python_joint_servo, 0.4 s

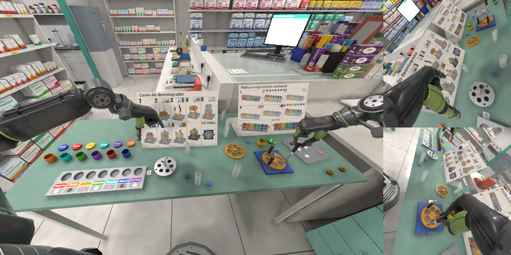R joints 82 56 -71 63 115 -85 -69, 539 -356 161, 0 0 -100, 25 97 0, 1, tips 16 36 124, 17 59 125, 6 45 62, -10 43 56, -22 42 51. L joints 95 72 -83 117 90 -63 11, 453 250 203, 0 0 -100, -82 58 0, 65, tips 15 7 124, 15 -101 125, 6 -43 74, -10 -40 66, -21 -39 59. Torso joints 458. Base. Camera 106 16 556, 74 14 -65, 19 -98 0
right.servo_j([1.429, 0.971, -1.236, 1.098, 2.002, -1.484, -1.197])
right.gripper.move(0.001)
right.move_thumb(0.016, 0.036, 0.124)
right.move_index(0.017, 0.059, 0.125)
right.move_middle(0.006, 0.045, 0.062)
right.move_ring(-0.010, 0.043, 0.056)
right.move_little(-0.022, 0.042, 0.051)
left.servo_j([1.654, 1.253, -1.453, 2.034, 1.567, -1.099, 0.195])
left.gripper.move(0.065)
left.move_thumb(0.015, 0.007, 0.124)
left.move_index(0.015, -0.101, 0.125)
left.move_middle(0.006, -0.043, 0.074)
left.move_ring(-0.010, -0.040, 0.066)
left.move_little(-0.021, -0.039, 0.059)
torso.move(0.458)
base.move(0.000, 0.000, 0.000)

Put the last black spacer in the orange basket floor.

right.servo_j([1.406, 0.974, -1.229, 1.097, 2.009, -1.466, -1.215])
right.gripper.move(0.000)
right.move_thumb(0.018, 0.046, 0.121)
right.move_index(0.017, 0.050, 0.122)
right.move_middle(0.006, 0.044, 0.063)
right.move_ring(-0.010, 0.044, 0.055)
left.gripper.move(0.064)
left.move_index(0.015, -0.102, 0.124)
left.move_middle(0.006, -0.043, 0.075)
